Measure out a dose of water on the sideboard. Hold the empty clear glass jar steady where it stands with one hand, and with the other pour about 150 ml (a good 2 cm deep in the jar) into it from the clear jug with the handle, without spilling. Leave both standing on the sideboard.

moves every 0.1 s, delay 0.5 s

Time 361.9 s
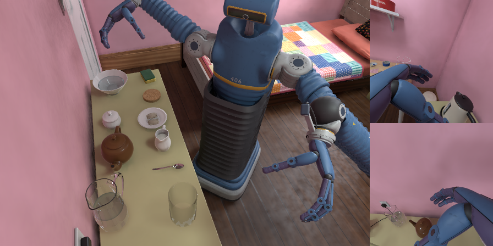C548 R445625468518561423402515489116t515473639i523611642m506611642r489611637e424627624 L558643323423551462457503590116t515527639i523389642m506389642r489389637e678701376

R501498501 L501498501
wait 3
R500498502499501499500
R500498503
R500498504499501499500
R500497504499501499500e502500502
R499496504499502498500e502499503
R499496504498502498500e502500503
R499496504498502497500e501501503
R499497505498502497500e501502503
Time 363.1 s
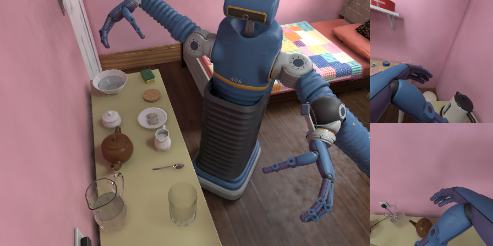C548 R444625469518561422402516490116t515473639i523611642m506611642r489611637e424628624 L558643323423551462457503590116t515527639i523389642m506389642r489389637e678701376

R499496506498502497500e501503504
R498496506498503497500e501503504
R498496507497503496500e501504504
R498496507497503496500e501504505
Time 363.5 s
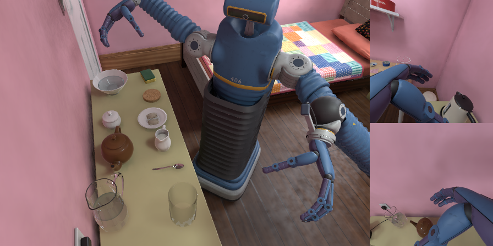C548 R444624470517558421402519492116t515473639i523611642m506611642r489611637e424629625 L558643323423551462457503590116t515527639i523389642m506389642r489389637e678701376

R498495507497503496500e501504505
R498496507497503496500e501505505
R498495508497503495500e502505505
R498495508497504495500e502504506
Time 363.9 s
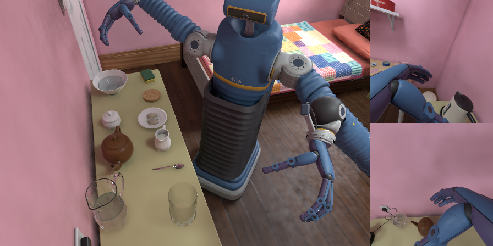C548 R442623472517555418403523495116t515473639i523611642m506611642r489611637e425630627 L558643323423551462457503590116t515527639i523389642m506389642r489389637e678701376

R498495508496504495500e501506506
R498495509496504494500e501507506
R497495509496504494500e501508506
R497496509496504494500e501508506
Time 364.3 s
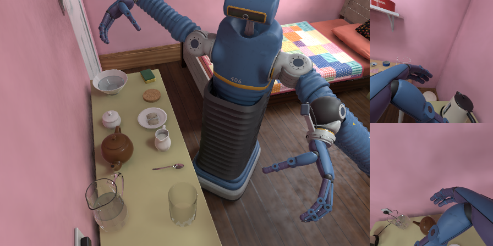C548 R441622474517550415404529498116t515473639i523611642m506611642r489611637e425633630 L558643323423551462457503590116t515527639i523389642m506389642r489389637e678701376

R498495509495504493500e501509506
R498495510495504493500e502508506
R497496510496504493500e501509506
R497495509496504493500e500509506
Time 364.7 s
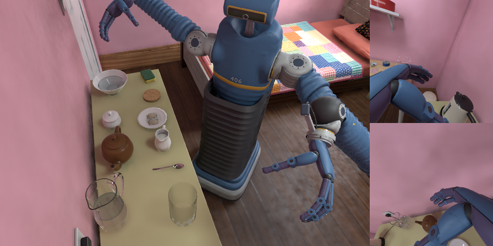C548 R440620478516543411407537502116t515473639i523611642m506611642r489611637e426636633 L558643323423551462457503590116t515527639i523389642m506389642r489389637e678701376

R498495509495504492500e500510505
R498496510495504492500e501510505
R498496510495505492500e500511505
R498496509495505491500e499511505
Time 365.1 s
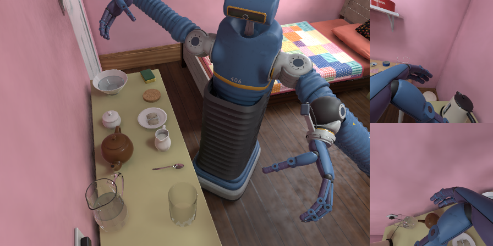C548 R438618481515536408411546504116t515473639i523611642m506611642r489611637e426641636 L558643323423551462457503590116t515527639i523389642m506389642r489389637e678701376

R499496509495504491500e499511504
R499496509495504491500e499512504
R499497509495504491500e498513503
R499497509495504490500e498513503
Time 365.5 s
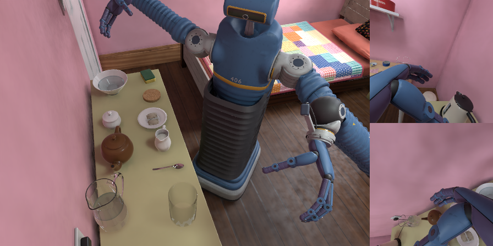C548 R437617485513527405418557505116t515473639i523611642m506611642r489611637e426646639 L558643323423551462457503590116t515527639i523389642m506389642r489389637e678701376

R499496509495504490500e498512502
R500497509495503490500e497514501
R500497508495503490500e497514500
R500496507495504490500e496513500
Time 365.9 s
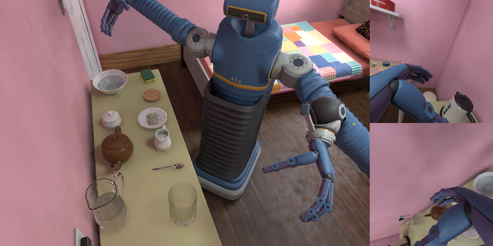C548 R435615488510518402427568505116t515473639i523611642m506611642r489611637e426651640 L558643323423551462457503590116t515527639i523389642m506389642r489389637e678701376

R501497507495504490500e495514498
R502496507495503489500e495514498
R502497507495502489500e495515498
R502497506495502489500e495514497
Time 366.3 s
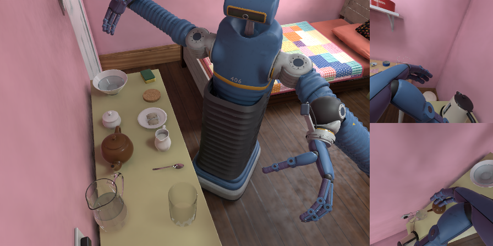C548 R434614491507509401437578503116t515473639i523611642m506611642r489612637e425657642 L558643323423551462457503590116t515527639i523389642m506389642r489389637e678701376

R503497505495503489500e494513496
R503498505496503489500e493513494
R504497505496502489500e493513494
R505497504496502489500e493512494
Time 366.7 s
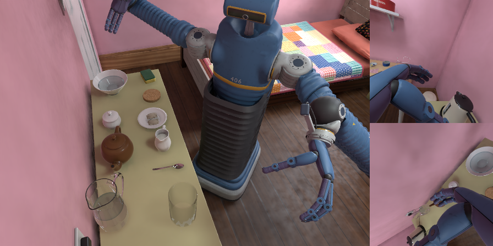C548 R434613494502501400451587499116t515473639i523611642m506611642r489612637e424662642 L558643323423551462457503590116t515527639i523389642m506389642r489389637e678701376

R505497504496502489500e494510493
R505497503496502489500e494510493
R506497503496501489500e493511491
R507497502497501489500e492509490
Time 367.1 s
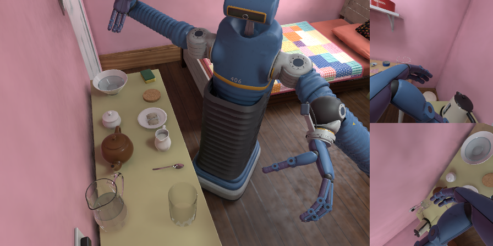C548 R434612496498493400465594495116t515473639i523611642m506611642r489612637e422668641 L558643323423551462457503590116t515527639i523389642m506389642r489389637e678701376

R507496502497501489500e493507491
R508496502498501489500e493506492
R508496502498501490500e494504492
R508497502498501490500e494505492
